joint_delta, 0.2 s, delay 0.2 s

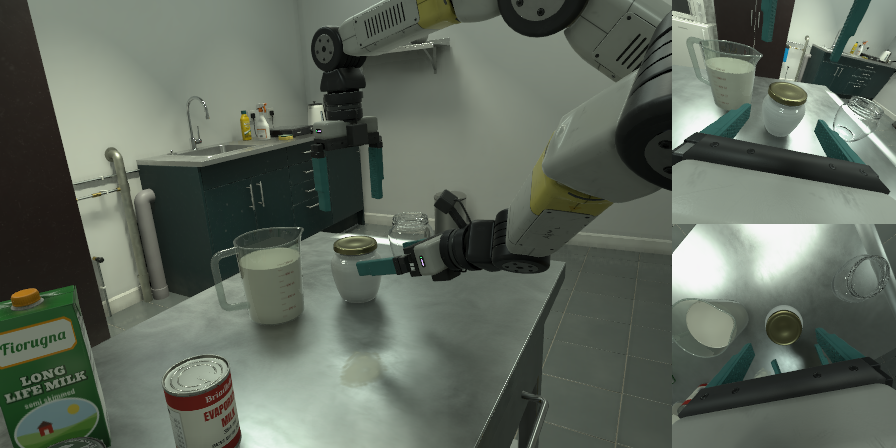R joints 33 38 -27 60 11 79 14, 501 -643 200, 0 1 -100, -94 -35 0, 105. L joints -35 70 42 93 17 -44 125, 459 -569 100, 48 -82 -31, -86 -50 0, 110. Camera 679 185 402, -16 -94 -28, -98 20 -8

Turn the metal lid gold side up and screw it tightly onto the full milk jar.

done
